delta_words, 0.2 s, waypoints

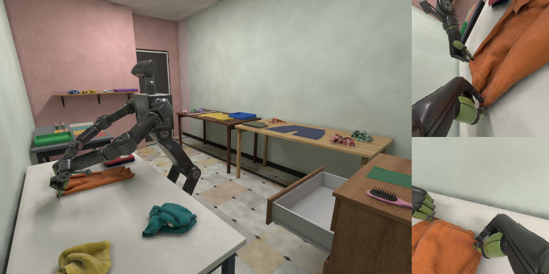R -896 558 1123, 31 85 -42, -80 0 -60, 0, tips 17 38 125, 16 53 126, 7 45 63, -10 43 56, -22 42 51. L -798 574 957, -32 93 -17, 61 6 -79, 0, tips 15 -36 124, 16 -59 125, 6 -44 73, -9 -41 64, -22 -39 59. Base. Camera 1370, -1 27 96, 100 2 0

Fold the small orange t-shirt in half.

R left 8 away 6 tipaway 0 open 1t504541478i509460474m500500500r500500500l501499501 L right 1 down 4 near 4 ccw 1 tipright 1 close 1t500500500i500501500m500500500r500500499l500500499 B499500500
